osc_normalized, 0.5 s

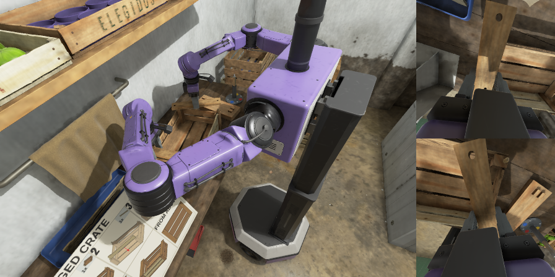R 476 19 1009, 0 0 -100, 64 -77 0, 43. L 431 345 1004, 0 0 -100, 31 -95 0, 43. Base. Camera -93 597 1628, 45 -50 -74, -80 -59 -10

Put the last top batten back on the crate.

[0.041, -0.080, -0.070, -0.011, -0.001, -0.448, 0.29, -0.276, -0.093, -0.036, 0.009, 0.010, 0.013, 0.29, 0.000, 0.000, 0.000]
